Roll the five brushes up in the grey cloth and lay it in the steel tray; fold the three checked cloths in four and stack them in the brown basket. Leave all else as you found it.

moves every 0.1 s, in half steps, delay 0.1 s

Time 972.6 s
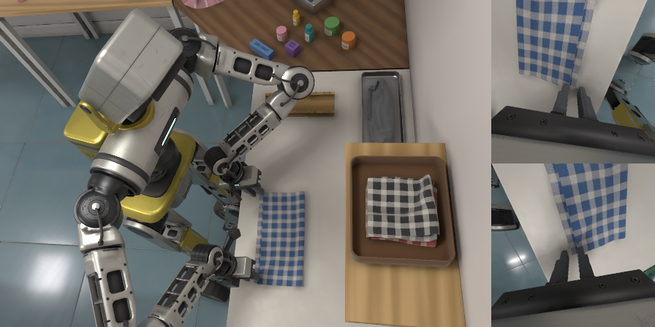C561 R455804317535594498593465491018e406723260 L459805379535594495407535509018e494736427

R497482499502500512500 L500482500502500512500
R503480501502500512500 L502482499502500512500
R504484500501500511500 L502484499501500511500
R503490501499500507500 L502490499499500507500
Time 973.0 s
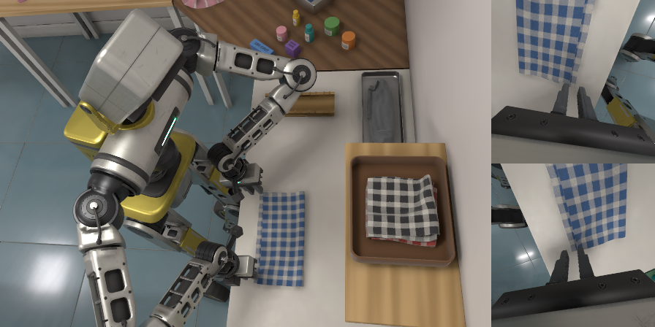C561 R455800317527596499596473491018e407719259 L458801379526596496404526509018e495734430

Re512490501 L503496501
hold
L500500500
hold
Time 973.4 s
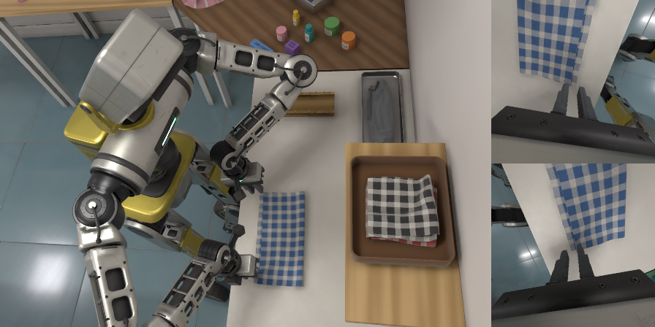C561 R455800317525597499596475491018e410718259 L459800380524597495403524509018e496732432

R502500499 L502500499501500502500
R507498501501500502500 L507498496e504488500
R516498505502500504496 L516498492500500504496
R530498509504500507500 L528498485499502507500
R540496511504500512495 L539494479498502510497
